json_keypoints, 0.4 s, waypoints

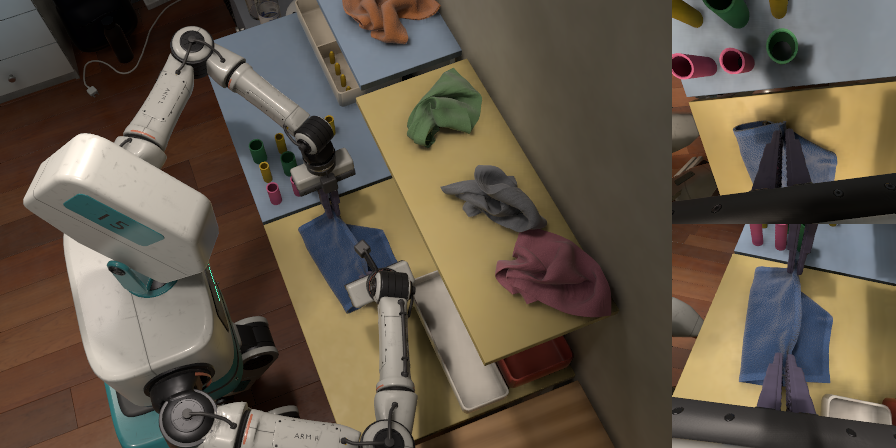R 436 14 59, -3 50 -87, 100 6 0, 6. L 424 204 56, 0 -14 -99, 100 5 0, 7. Base. Camera 267 -600 1515, 9 46 -88, 93 -35 -9
{"right": {"points": [439.4, -46.0, 162.6, 422.6, 13.1, 58.7, 449.0, 14.6, 58.6]}, "left": {"points": [423.7, 220.8, 174.6, 437.5, 204.8, 55.7, 410.8, 203.5, 55.8]}, "base": [0.0, 0.0, 0.000]}

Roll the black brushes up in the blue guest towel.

{"right": {"points": [457.5, -44.9, 137.4, 445.4, 15.0, 33.6, 465.4, 16.0, 33.8]}, "left": {"points": [439.3, 221.7, 150.1, 453.8, 205.8, 31.5, 429.9, 204.6, 31.1]}, "base": [0.0, 0.0, 0.001]}
